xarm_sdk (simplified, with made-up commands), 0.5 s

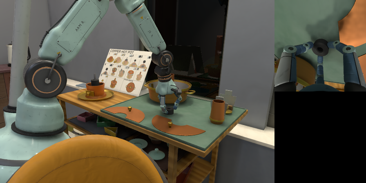R 487 -25 38, 23 5 -97, -80 57 -17, 45, tips 0 -30 146, 27 15 146, -26 15 146. Base. Camera -163 -704 389, 55 79 -28, 82 -57 -1
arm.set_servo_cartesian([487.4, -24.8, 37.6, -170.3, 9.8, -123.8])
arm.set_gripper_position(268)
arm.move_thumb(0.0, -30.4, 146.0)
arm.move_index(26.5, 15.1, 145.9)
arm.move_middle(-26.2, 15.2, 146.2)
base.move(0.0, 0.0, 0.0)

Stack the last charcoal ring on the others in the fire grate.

arm.set_servo_cartesian([463.6, 52.5, 84.9, -170.6, 9.7, -119.8])
arm.set_gripper_position(180)
arm.move_thumb(0.0, -22.6, 143.5)
arm.move_index(16.6, 10.3, 142.9)
arm.move_middle(-15.7, 9.0, 142.7)
base.move(-0.1, 0.1, 0.0)
